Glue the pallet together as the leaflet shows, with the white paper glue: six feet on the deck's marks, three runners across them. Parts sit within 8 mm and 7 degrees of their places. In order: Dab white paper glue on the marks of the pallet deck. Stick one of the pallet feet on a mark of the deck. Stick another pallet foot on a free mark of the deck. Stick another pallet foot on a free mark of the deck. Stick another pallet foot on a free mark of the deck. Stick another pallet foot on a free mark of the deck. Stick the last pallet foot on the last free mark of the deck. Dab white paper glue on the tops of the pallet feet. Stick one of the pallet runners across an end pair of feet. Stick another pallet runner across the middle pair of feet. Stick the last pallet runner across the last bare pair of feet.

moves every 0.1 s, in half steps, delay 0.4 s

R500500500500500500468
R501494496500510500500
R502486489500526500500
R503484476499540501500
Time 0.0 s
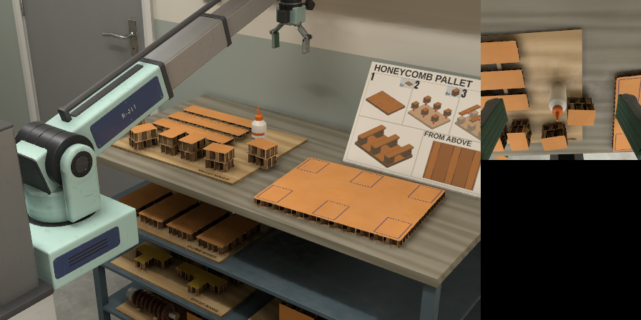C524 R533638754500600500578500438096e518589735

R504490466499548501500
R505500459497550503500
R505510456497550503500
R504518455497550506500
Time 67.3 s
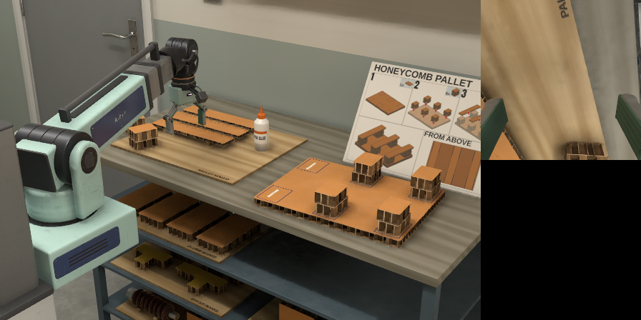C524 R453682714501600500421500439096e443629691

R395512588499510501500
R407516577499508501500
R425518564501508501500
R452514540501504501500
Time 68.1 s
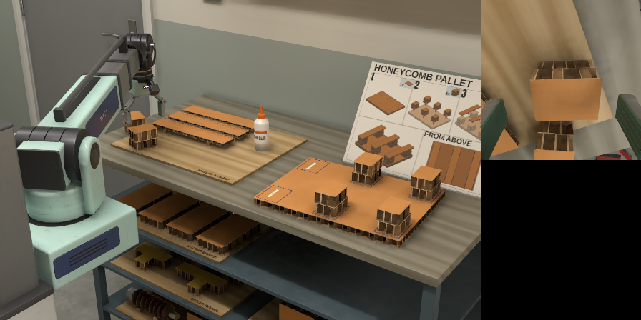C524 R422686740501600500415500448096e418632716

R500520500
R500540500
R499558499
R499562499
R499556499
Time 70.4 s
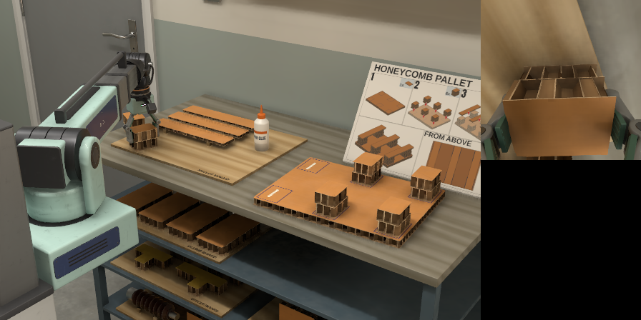C524 R421699741500600500415500448073e418642716

R610424460500488500500
R621434457500488500500
R626444455500488500500
R628450455499490499500
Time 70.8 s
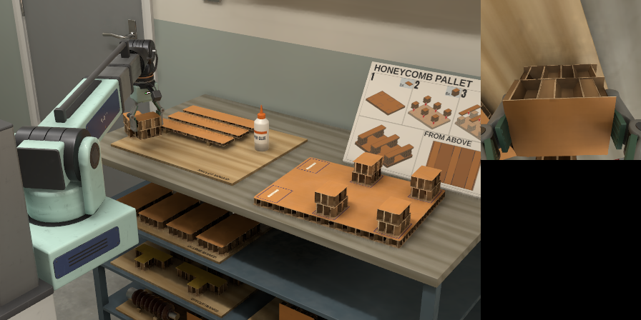C524 R428687738500600500417500445073e426631713

R630456454499490499500
R631460452499490499500
R632466451499488499500
R634472452500488500500
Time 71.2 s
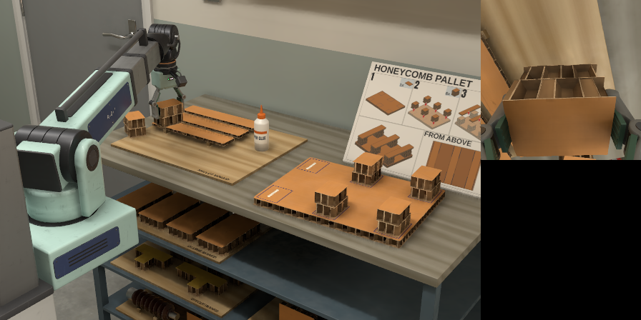C524 R448676731499600501421500439073e442622707

R634476452500488500500
R635478450500488500500
R637484449499488499500
R638488450500490497500
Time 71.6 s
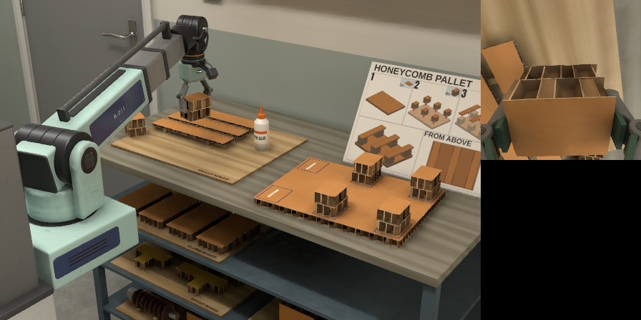C524 R469669723500600500424500434073e460617701

R637494452500490497500
R637500452500490497500
R635506450499488499500
R635514450499488499500
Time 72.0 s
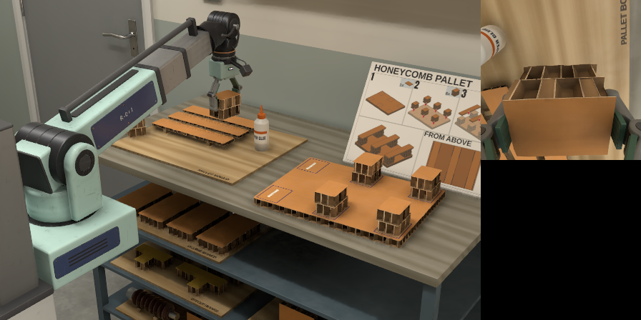C524 R488666716499600500429500430073e475615696

R634522452500488500500
R631534452500488500500
R627548454500488500500
R619568457499488499500
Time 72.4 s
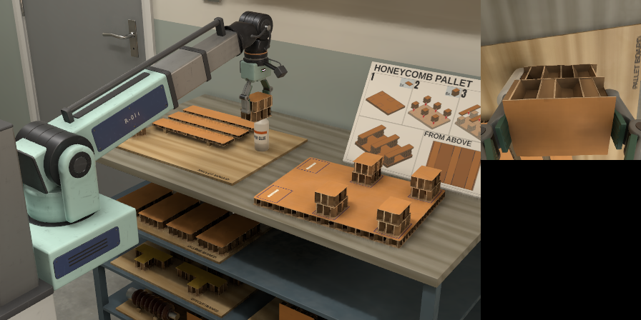C524 R513666707500600500434500425073e499615688

R600584465499490499500
R575598474500490497500
R549598482501492499500
R525590490
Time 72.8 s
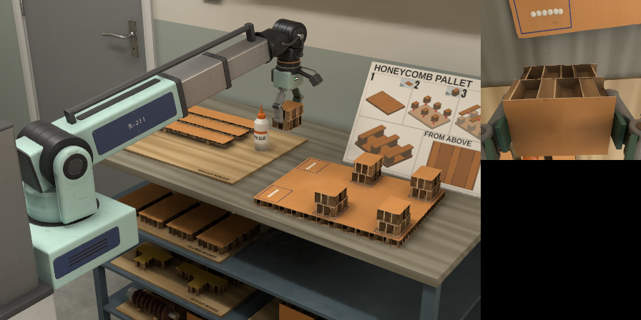C524 R534672699499600500439500421073e518620683

R510566495
R501538499
hold
R500504500
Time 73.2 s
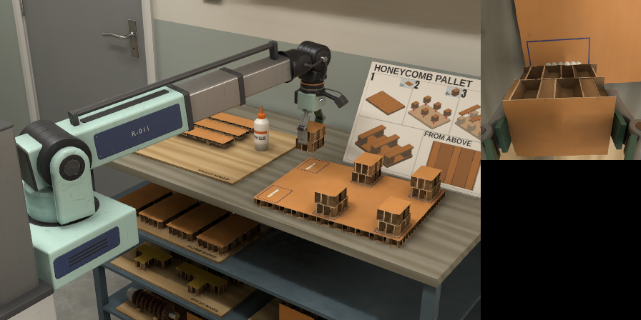C524 R546687695500600500443500418073e526634680

hold
hold
R500510500
R500518500
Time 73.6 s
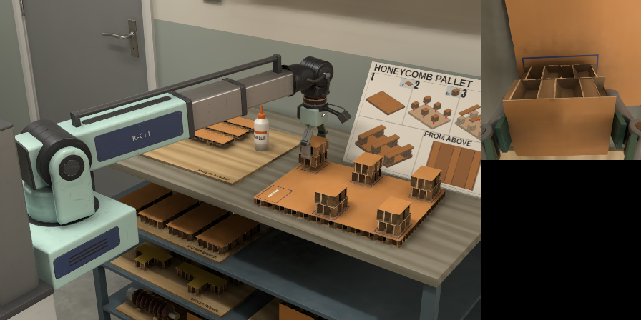C524 R546694695500600500444500417073e527638679

R500524500
R500522500
R500516500
hold
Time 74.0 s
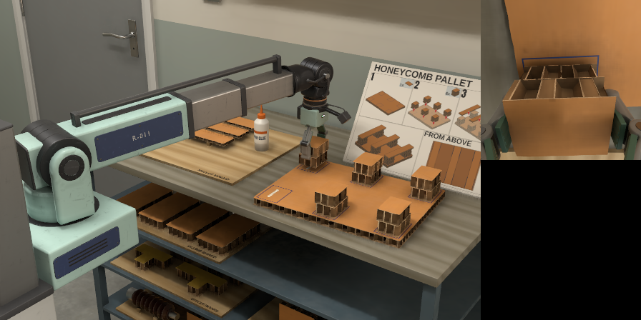C524 R547694695500600500444500417073e527638679

hold
R500500500
hold
hold
